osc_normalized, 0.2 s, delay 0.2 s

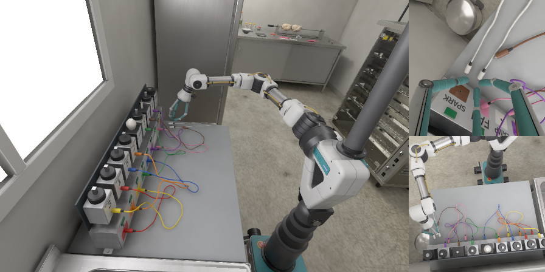R 681 -544 68, 38 10 -92, -22 98 2, 19, tips 0 -26 199, 9 5 199, -9 5 200. Base. Camera 533 520 781, -4 -79 -61, -100 -2 9

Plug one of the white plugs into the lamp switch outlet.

[0.003, -0.006, -0.001, 0.000, 0.000, 0.000, 0.78, 0.000, 0.000, 0.000, 0.000, 0.000, 0.000, 0.000, 0.000, 0.000, 0.000, 0.000, 0.000]
